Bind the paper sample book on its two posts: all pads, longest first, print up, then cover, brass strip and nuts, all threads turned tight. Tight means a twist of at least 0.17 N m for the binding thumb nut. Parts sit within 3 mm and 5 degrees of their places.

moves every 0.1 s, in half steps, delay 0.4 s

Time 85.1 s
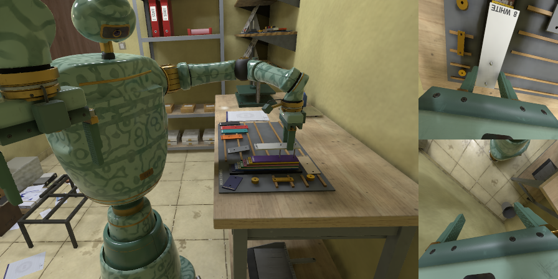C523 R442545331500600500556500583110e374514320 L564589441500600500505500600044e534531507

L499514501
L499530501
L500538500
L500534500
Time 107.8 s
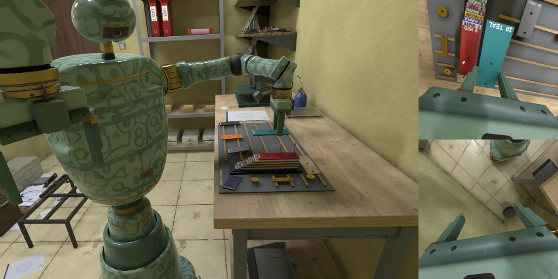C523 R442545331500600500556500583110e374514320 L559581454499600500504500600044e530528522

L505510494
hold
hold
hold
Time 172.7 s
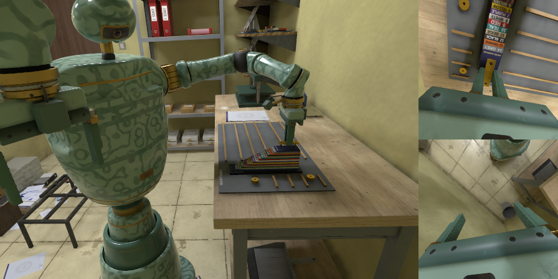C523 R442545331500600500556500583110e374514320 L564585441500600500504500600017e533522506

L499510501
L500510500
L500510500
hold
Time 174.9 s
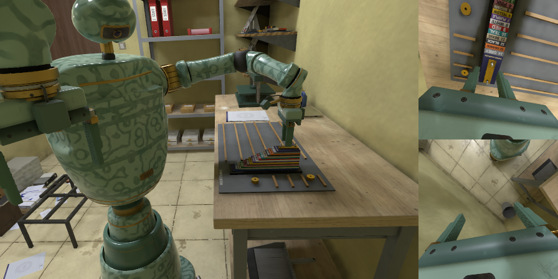C523 R442545331500600500556500583110e374514320 L561584439500600500504500600038e533522506

L438538461
L440552462
L444558466499500501500
L452556470
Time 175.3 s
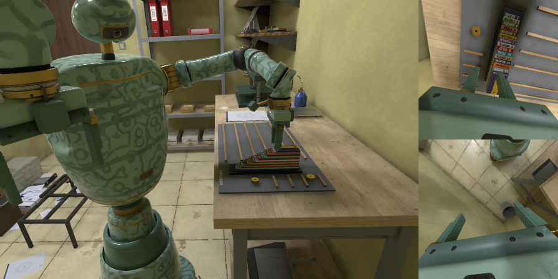C523 R442545331500600500556500583110e374514320 L550584432501600500504500600038e533520502

L462548477
L472534483
L481520491
hold
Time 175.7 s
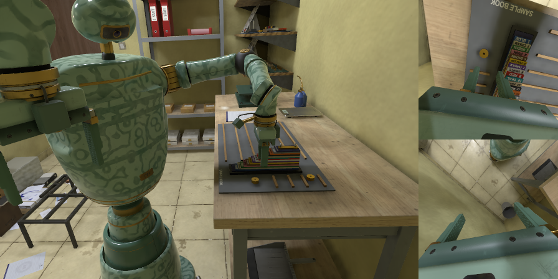C523 R442545331500600500556500583110e374514320 L538595424500600500503500600038e534523495

hold
hold
L500502500
L500514500
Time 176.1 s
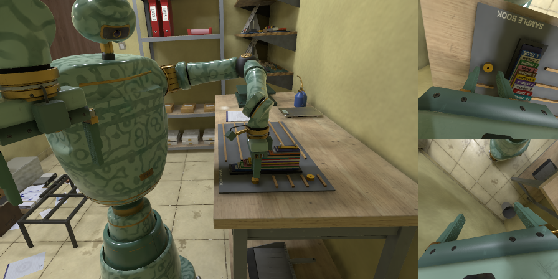C523 R442545331500600500556500583110e374514320 L532601420500600500503500600038e535526490

L499524501
L499530501
L499528501
L499522501
L499514501
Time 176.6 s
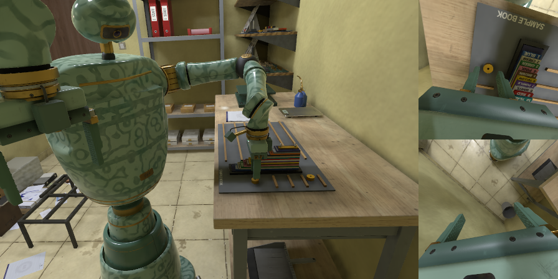C523 R442545331500600500556500583110e374514320 L533603420500600500503500600038e535527489

L500508500
hold
hold
hold
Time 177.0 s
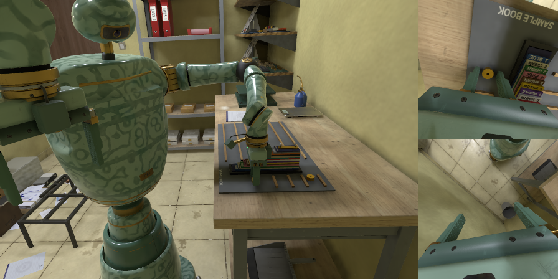C523 R442545331500600500556500583110e374514320 L532608421500600500503500600038e535531489

L500498503500500500477
hold
hold
hold
L500486500
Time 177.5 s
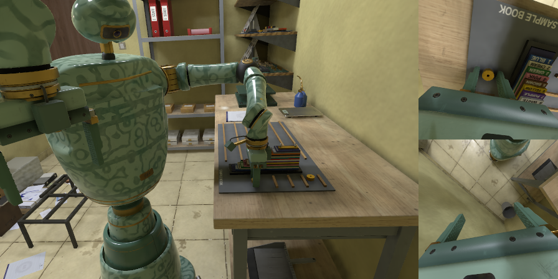C523 R442545331500600500556500583110e374514320 L532610420500600500503500600038e535531489

L500462500
L503438503
L506420505
L510416509
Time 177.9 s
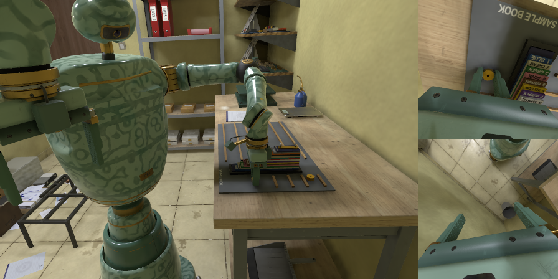C523 R442545331500600500556500583110e374514320 L533610421500600500504500600024e535531489

L516424515
L522436520
L528448523
L534460528
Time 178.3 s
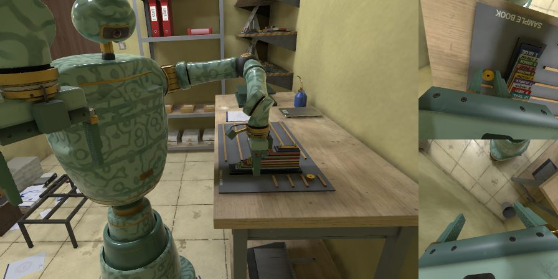C523 R442545331500600500556500583110e374514320 L533598421500600499504500600024e535525491

L538472532
L547484540
L556492548
L559500551
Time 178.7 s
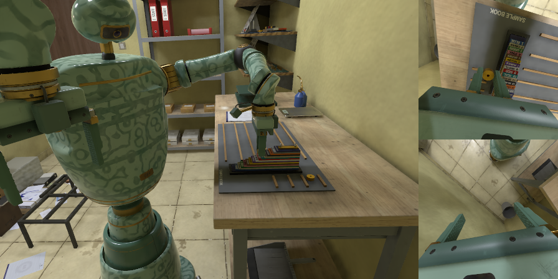C523 R442545331500600500556500583110e374514320 L538584425500600500503500600024e533518496

L555508547
L541512535
L525516523
L513512512
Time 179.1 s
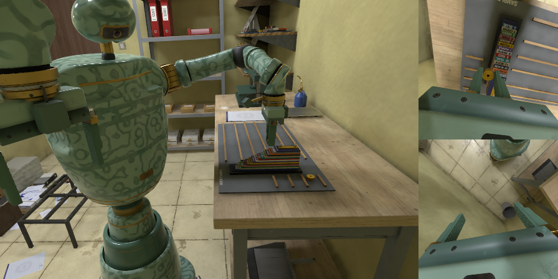C523 R442545331500600500556500583110e374514320 L548580433500600500504500600024e533518504

hold
hold
hold
L500502500
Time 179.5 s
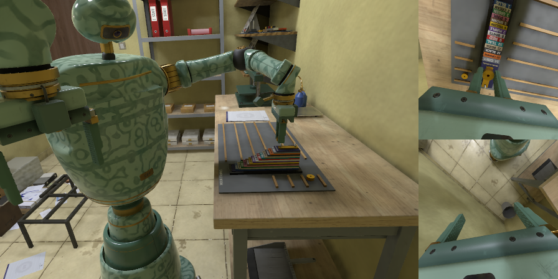C523 R442545331500600500556500583110e374514320 L557583441500600500504500600024e533521508

L500506500
L499506501
L497506500
L500506500
L500506500
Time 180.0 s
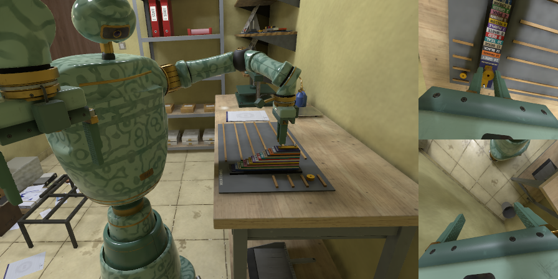C523 R442545331500600500556500583110e374514320 L558584441500600500504500600024e533521509

L500508500
L499508501
L499506501
L499498501
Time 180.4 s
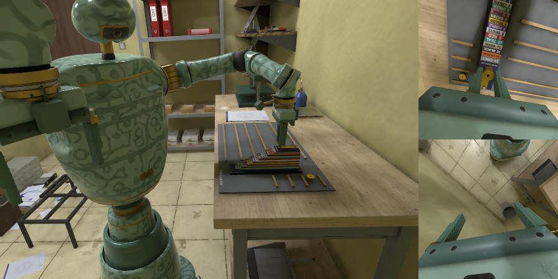C523 R442545331500600500556500583110e374514320 L558586441500600500504500600024e533522509

hold
hold
hold
hold
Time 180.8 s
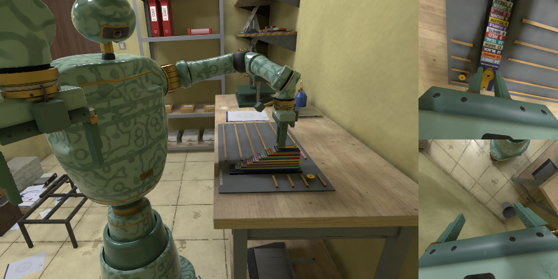C523 R442545331500600500556500583110e374514320 L558587441500600499504501600024e533523509

hold
L497498500500546500500
L497498500500592500500
L497498500501612501500
L499500499501614501500
L499500499500614503500
L497500500499614501500
L497500500499614501500
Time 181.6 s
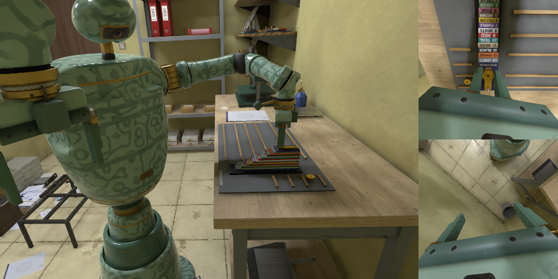C523 R442545331500600500556500583110e374514320 L558587441500600499535500594024e533525509

L497500500499614501500
L499500499499614501500
L497500500500614503500
L497500500500614503500
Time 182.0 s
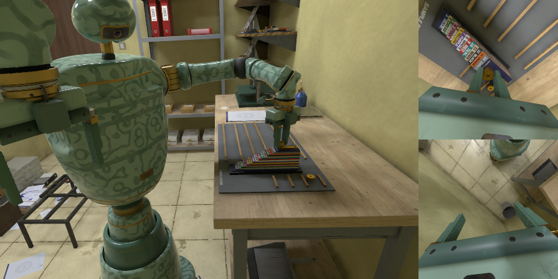C523 R442545331500600500556500583110e374514320 L558587441500600500593500537024e534530509

L497500500500614503500
L497500500499614501500
L497500500499614501500
L497500500500614503500
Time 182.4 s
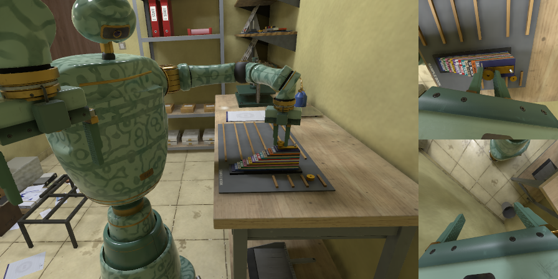C523 R442545331500600500556500583110e374514320 L558587441500600500589500455024e534535509

L497500500500614503500e499518499
L497500500499614501500
L497500500499616501500
L497500500499614501500
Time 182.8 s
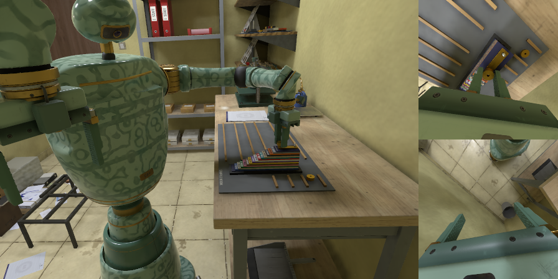C523 R442545331500600500556500583110e374514320 L558587441500600500527500404024e534539509

L497500500499614501500
L497500500499614501500
L497500500500612503500
L499500501500600503500
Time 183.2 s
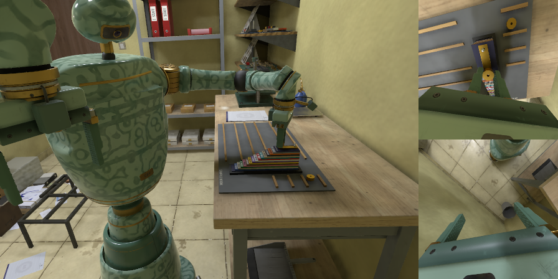C523 R442545331500600500556500583110e374514320 L558587441500600500446501416024e534544508

L499500501499582501500
L499500501499548501500
hold
hold
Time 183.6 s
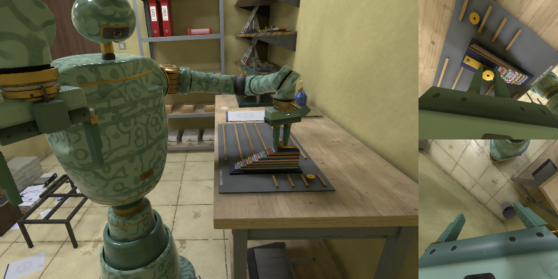C523 R442545331500600500556500583110e374514320 L558587441501600501401501483024e533549507

hold
L499500501500454500510
L499500501500408500509
L499500501500388500500
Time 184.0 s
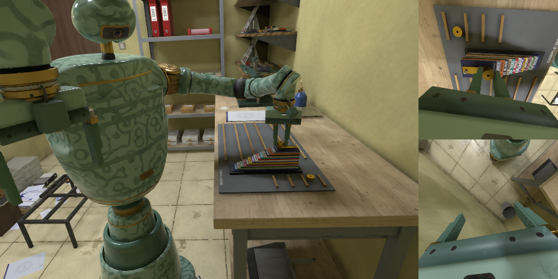C523 R442545331500600500556500583110e374514320 L558587441501600500402501522024e533551506

L500498500501386499500
L500498500501386499500
L500498500501386499500
L499498501500386500500
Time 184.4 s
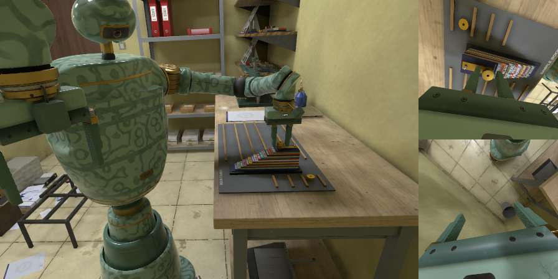C523 R442545331500600500556500583110e374514320 L557587441500600500401500490033e533549507

L499498501500386500500
L500498500501386499500
L500498500501386499500
L500498500501388499500
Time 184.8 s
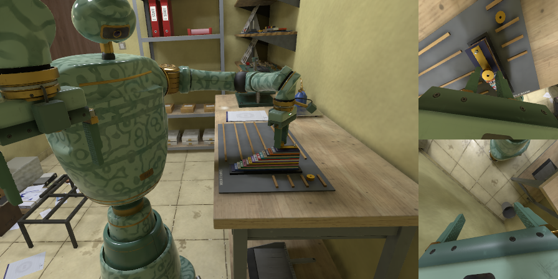C523 R442545331500600500556500583110e374514320 L557587441500600501441501419033e534543508

L499500501501388499500
L499500501501386499500
L500498500500386497500
L500498500499386499500
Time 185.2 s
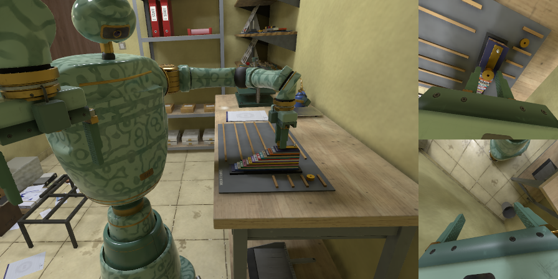C523 R442545331500600500556500583110e374514320 L558587441500600500521500402033e534539509

L499498501500386500500
L499498501500386500500
L500498500501388499500
L500498500501388499500
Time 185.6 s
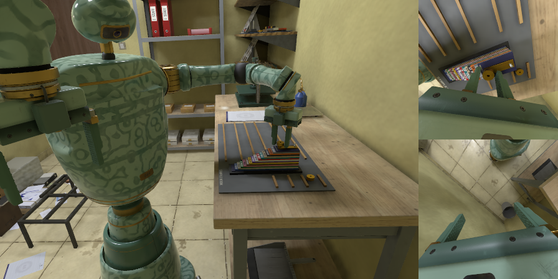C523 R442545331500600500556500583110e374514320 L558587441500600500586500449033e534534509

L500498500500386500500
L499498501500386500500
L499498501500386500500
L500500500501386499500
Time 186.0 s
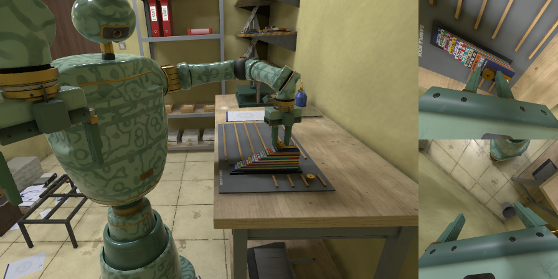C523 R442545331500600500556500583110e374514320 L558587441500600500595500530033e534530509

L500500500501388499500
L500498500500388497500e497470494
L499498501500386497500
L499498501499386499500
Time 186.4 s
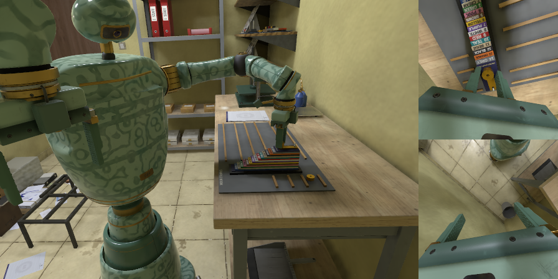C523 R442545331500600500556500583110e374514320 L557587441500600500542500591033e533526509

L500498500500394500500
L500498500500432500500
hold
hold
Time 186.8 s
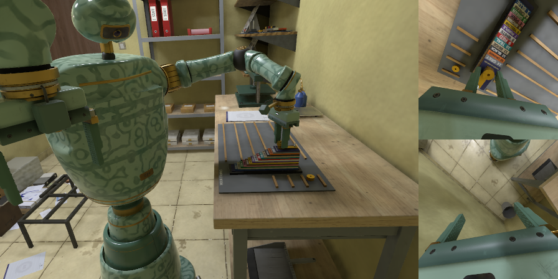C523 R442545331500600500556500583110e374514320 L558587441500600500461500592033e533520508

hold
L500498500500546500480
L500500500500592500500
L499500501500614500500
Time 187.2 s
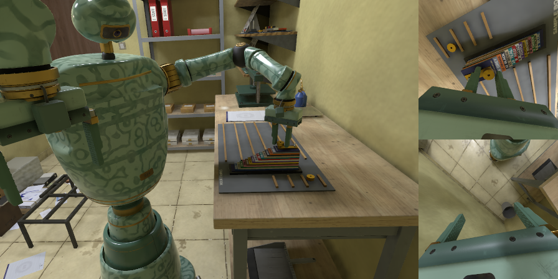C523 R442545331500600500556500583110e374514320 L558587441500600500421500561033e532517507

L499500501499616501500
L499500501500614503500
L499500501499614501500
L499502501500614500500
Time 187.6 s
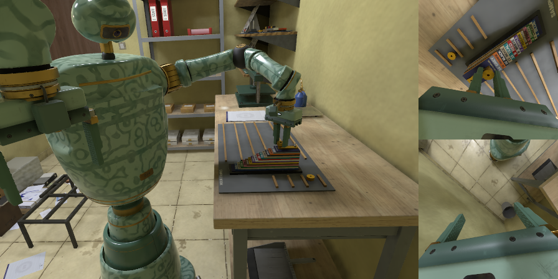C523 R442545331500600500556500583110e374514320 L557587441500600500444500583024e532519508

L499502501500614500500
L499502501501614501500
L499502501500614503500
L499502501500614503500
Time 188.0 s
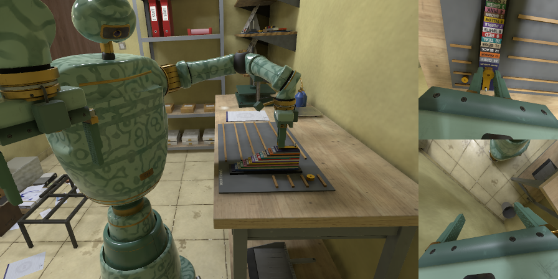C523 R442545331500600500556500583110e374514320 L558587441500600499525501597024e533525509

L499502501499614501500e500516503
L499502501500614500500
L499502501500614500500
L499502501500614503500
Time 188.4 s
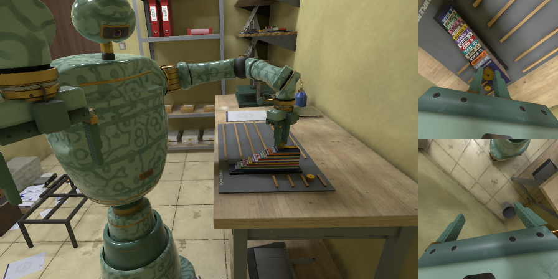C523 R442545331500600500556500583110e374514320 L558587441500600500589500546024e534530509

L499502501500614503500
L499502501499614501500
L499502501499614501500
L497502500501614501500
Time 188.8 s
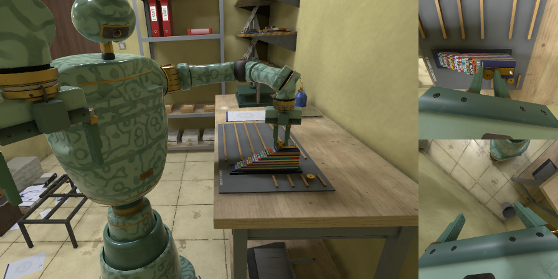C523 R442545331500600500556500583110e374514320 L558587441500600500594500465024e534533509

L497502500501614501500
L497502500499614501500
L499502501499614501500
L497502500500616503500
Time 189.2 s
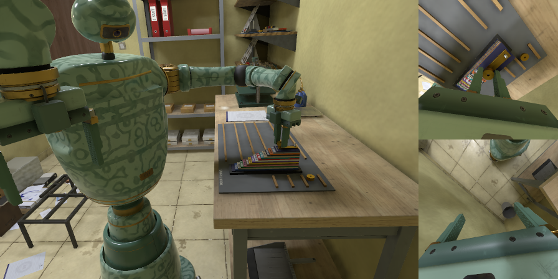C523 R442545331500600500556500583110e374514320 L558587441500600500537500407024e534538509

L497502500500616503500
L497502500499614501500
L497502500499614501500
L497502500499614501500
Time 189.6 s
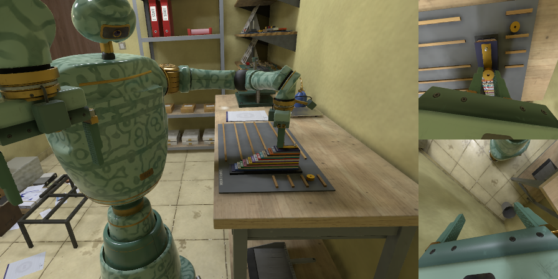C523 R442545331500600500556500583110e374514320 L558587441500600500456500410024e534543509

L497502500500606503500
L497502500500568503500
hold
L497502500499504501500
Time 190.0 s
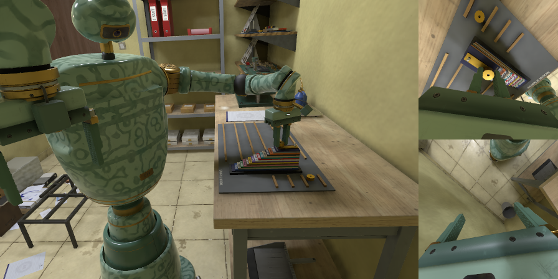C523 R442545331500600500556500583110e374514320 L558587441501600500404501473024e533548507

hold
hold
L500500500500500500500
hold
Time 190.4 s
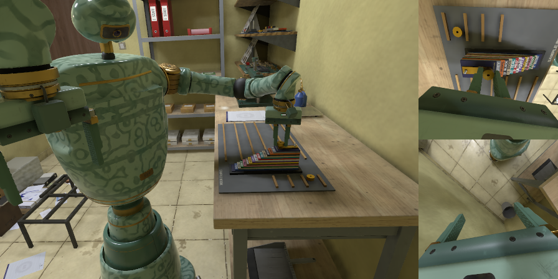C523 R442545331500600500556500583110e374514320 L558587441501600500403501524024e533551506

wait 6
L500500500500492500510
L499500501500454500500
L497502500500410500500
L497500500500390500500
L499498501500386500500
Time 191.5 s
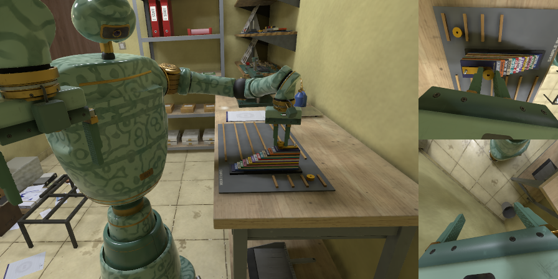C523 R442545331500600500556500583110e374514320 L558587441501600500403501524023e533551507

L500498500501386499500
L500500500501386499500
L500500500501386499500
L499498501500386500500
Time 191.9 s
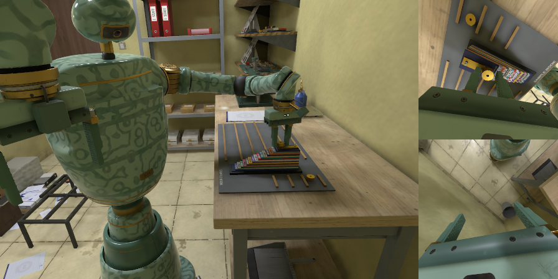C523 R442545331500600500556500583110e374514320 L557587441500600500404500471033e533548508

L499498501500386500500
L499498501501386499500
L500498500501386499500
L500498500501388499500
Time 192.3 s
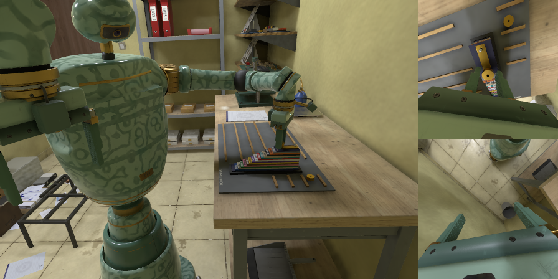C523 R442545331500600500556500583110e374514320 L557587441500600501458501409033e534542508

L500498500501388499500
L499498501501386499500
L499500501501386499500
L500500500499386499500
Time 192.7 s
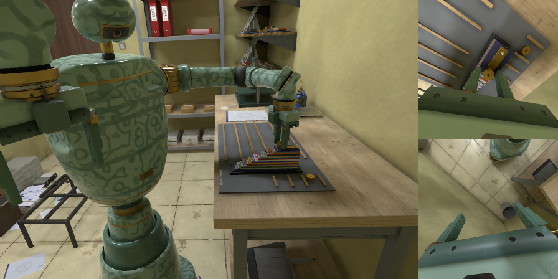C523 R442545331500600500556500583110e374514320 L557587441500600500539500408033e534538509

L500498500499386499500
L499498501501386499500
L499498501501386499500
L500498500500386500500
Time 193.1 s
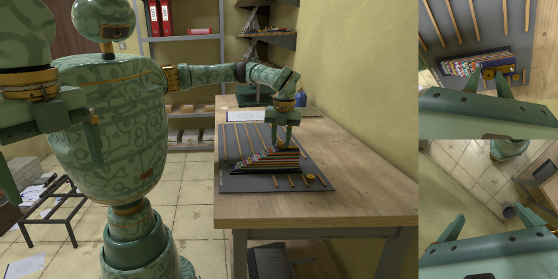C523 R442545331500600500556500583110e374514320 L557587441500600501594500467033e534533509

L500498500500386500500
L500498500500386500500
L500498500500388497500
L500498500500388497500
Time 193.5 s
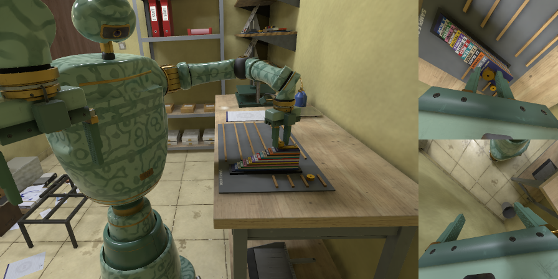C523 R442545331500600500556500583110e374514320 L557587441500600500588500548033e534529509

L499498501500386500500
L499500501500386500500
L499500501501386499500e498472493
L500498500501394499500
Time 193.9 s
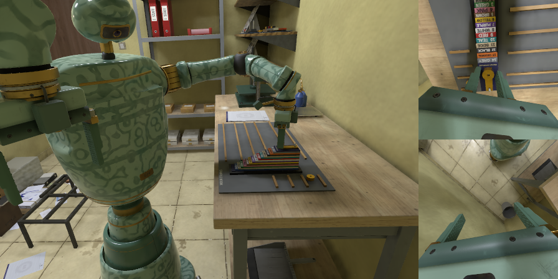C523 R442545331500600500556500583110e374514320 L558587441500600500523500597033e533525509

L500496500499432499500
hold
hold
hold
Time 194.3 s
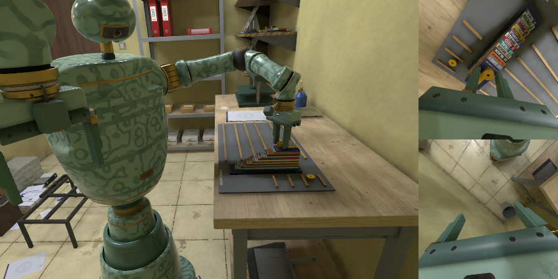C523 R442545331500600500556500583110e374514320 L557587441500600500443500582033e533520508

L499500499500546500479
L497500500500592500500
L499500501501614501500
L499500501501616501500
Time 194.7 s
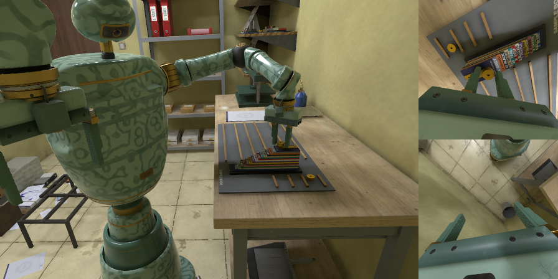C523 R442545331500600500556500583110e374514320 L558587441500600500421500562033e532518508

L499500501500614503500
L499500501500614503500
L500500500499614501500
L500500500499614501500
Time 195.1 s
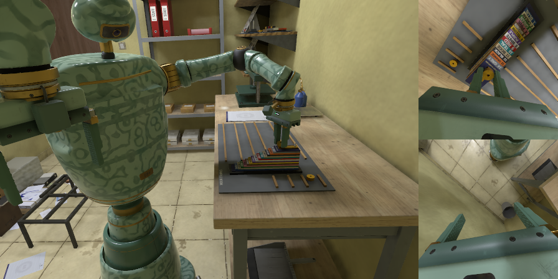C523 R442545331500600500556500583110e374514320 L557587441500600500464500593023e533521508

L500500500499614501500
L499500501499614501500
L499500501499614501500e501514501
L497502500499614501500
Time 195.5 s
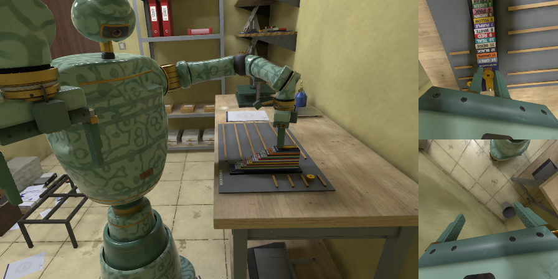C523 R442545331500600500556500583110e374514320 L557587441500600500545500589023e533527509

L497502500501614501500
L497502500500614503500
L497502500500614503500
L497502500499614501500
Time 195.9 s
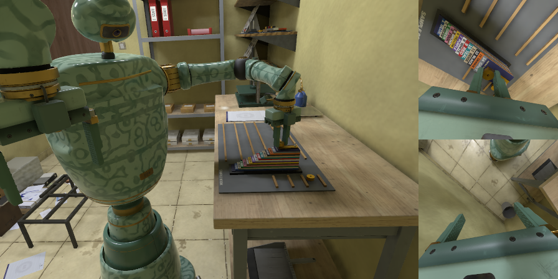C523 R442545331500600500556500583110e374514320 L558587441500600500597500526023e534531510

L497502500499614501500
L497502500500614503500
L497502500500614503500
L497502500500614503500
